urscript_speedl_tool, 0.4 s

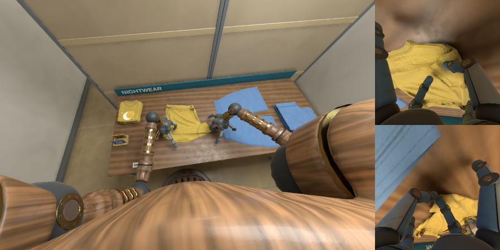R 206 932 433, -34 94 -6, -93 -34 -15, 0, tips 0 -11 176, 115 0 177, -1 6 173, -116 0 177. L -141 940 422, 27 96 12, -88 29 -37, 43, tips 0 32 179, 146 0 158, 0 -31 179, -144 0 159. Base. Camera 970, 0 89 45, 100 0 0

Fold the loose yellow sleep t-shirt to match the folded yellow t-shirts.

speedl(in_tool([0.000, 0.001, 0.000, 0.00, 0.00, 0.00]), a=5) # right
rq_move(255) # right
set_thumb([0.000, 0.000, 0.000]) # right
set_index([0.000, 0.000, 0.000]) # right
set_middle([0.000, 0.000, 0.000]) # right
set_ring([0.000, 0.000, 0.000]) # right
speedl(in_tool([0.001, -0.011, 0.010, -0.32, 0.01, 0.09]), a=5) # left
rq_move(181) # left
set_thumb([0.000, 0.017, 0.002]) # left
set_index([0.000, 0.000, 0.000]) # left
set_middle([0.000, -0.011, 0.000]) # left
set_ring([0.000, 0.000, 0.000]) # left
set_base([0.000, 0.000, 0.000])
